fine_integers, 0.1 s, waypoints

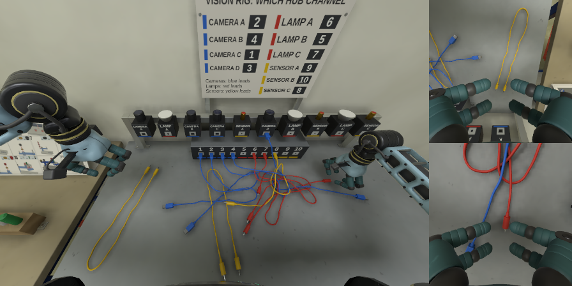R 427 -491 47, 0 0 -100, 97 22 0, 25, tips 19 -20 109, 19 20 109, -19 21 109, -19 -20 109. L 345 286 236, -1 0 -100, 0 100 0, 25, tips 19 21 109, 19 -21 109, -19 -21 109, -19 21 109. Base. Head 0 47. Camera 133 -1 575, 68 0 -73, 0 -100 0
42681,-49084,4738,-19536,-24556,5,2454,1858,-2045,10897,1857,2029,10885,-1857,2097,10900,-1857,-2022,10904,34549,28648,23631,-39,-31350,1,2528,1858,2088,10863,1857,-2060,10885,-1857,-2060,10884,-1857,2052,10920,0,0,0,1,8151

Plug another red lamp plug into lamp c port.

43664,-46640,2744,-19523,-24563,2,2465,1858,-2214,10924,1857,2091,10899,-1857,2088,10907,-1857,-2105,10967,34596,28732,23608,-39,-31351,23,2498,1858,2102,10870,1857,-2064,10865,-1857,-2064,10865,-1857,2046,10865,23,14,2,52,8144
